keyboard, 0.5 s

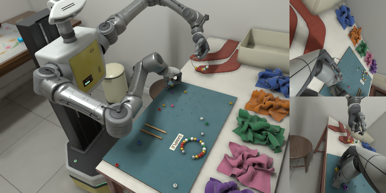R 66 771 970, 1 100 0, 87 -1 50, 10, tips 17 32 122, 18 70 124, 7 47 80, -11 43 71. L 212 647 1043, -44 17 -88, -59 -80 14, 1, tips 17 -39 134, 17 -63 135, 7 -49 68, -11 -47 60. Camera 786, -7 65 76, 99 11 0

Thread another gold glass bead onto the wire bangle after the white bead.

R> f2 x1 thumb 0 2 0 index 1 -1 0 L> x1
